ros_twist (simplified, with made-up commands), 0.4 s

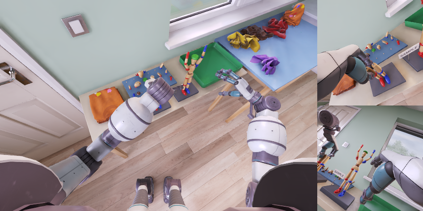R 592 -353 900, 56 66 -50, 33 38 87, 119, tips 21 -14 152, 30 130 154, 6 130 154. L 533 30 864, 2 1 -100, -89 -45 -2, 10, tips 21 -42 153, 34 -72 154, 8 -72 154. Base. Camera 123 0 1506, 47 0 -88, 1 -100 0

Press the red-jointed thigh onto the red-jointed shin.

right_twist: {linear: {x: 0.000, y: 0.000, z: 0.000}, angular: {x: 0.00, y: 0.00, z: 0.00}}
right_gripper: {position: 0.119}
right_thumb: {thumb_x: 0.000, thumb_y: 0.000, thumb_z: 0.000}
right_index: {index_x: 0.000, index_y: 0.000, index_z: 0.000}
right_middle: {middle_x: 0.000, middle_y: 0.000, middle_z: 0.000}
left_twist: {linear: {x: 0.001, y: -0.001, z: -0.019}, angular: {x: 0.00, y: 0.00, z: 0.00}}
left_gripper: {position: 0.000}
left_thumb: {thumb_x: 0.000, thumb_y: 0.000, thumb_z: 0.000}
left_index: {index_x: 0.000, index_y: 0.000, index_z: 0.000}
left_middle: {middle_x: 0.000, middle_y: 0.000, middle_z: 0.000}
cmd_vel: {linear: {x: 0.000, y: 0.000}, angular: {z: 0.000}}
